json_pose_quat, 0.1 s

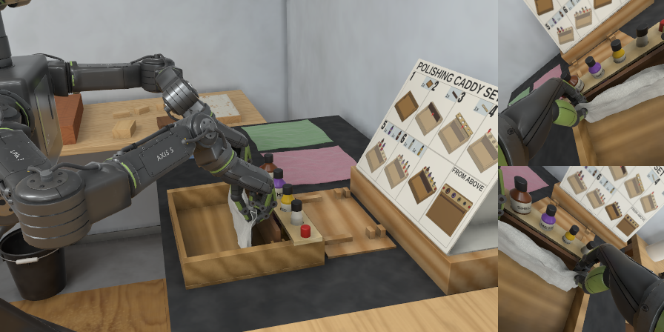R 502 -276 102, -1 6 -100, 100 4 0, 0, tips 15 39 123, 24 53 125, 6 55 124, -10 43 56, -22 41 51. L 501 -70 103, 0 -5 -100, -100 -2 0, 0, tips 15 -41 123, 24 -54 126, 6 -55 123, -10 -43 56, -22 -42 51. Base. Camera 328 -1173 591, 17 91 -39, 98 -21 -5
{"right": {"position": [0.502, -0.276, 0.102], "rotation": [0.023, -0.694, -0.719, -0.018], "gripper": 0.000, "thumb": [0.015, 0.039, 0.123], "index": [0.024, 0.053, 0.125], "middle": [0.006, 0.055, 0.124], "ring": [-0.010, 0.043, 0.056], "little": [-0.022, 0.041, 0.051]}, "left": {"position": [0.501, -0.070, 0.103], "rotation": [0.018, 0.716, -0.698, 0.018], "gripper": 0.000, "thumb": [0.015, -0.041, 0.123], "index": [0.024, -0.054, 0.126], "middle": [0.006, -0.055, 0.123], "ring": [-0.010, -0.043, 0.056], "little": [-0.022, -0.042, 0.051]}, "base": [0.000, 0.000, 0.000]}

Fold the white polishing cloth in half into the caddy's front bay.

{"right": {"position": [0.497, -0.276, 0.098], "rotation": [0.023, -0.694, -0.720, -0.018], "thumb": [0.016, 0.050, 0.119], "index": [0.022, 0.047, 0.123], "middle": [0.005, 0.052, 0.122], "ring": [-0.011, 0.043, 0.056], "little": [-0.021, 0.041, 0.051]}, "left": {"position": [0.497, -0.070, 0.100], "thumb": [0.017, -0.051, 0.120], "index": [0.022, -0.045, 0.122], "middle": [0.006, -0.054, 0.123], "little": [-0.021, -0.042, 0.051]}}
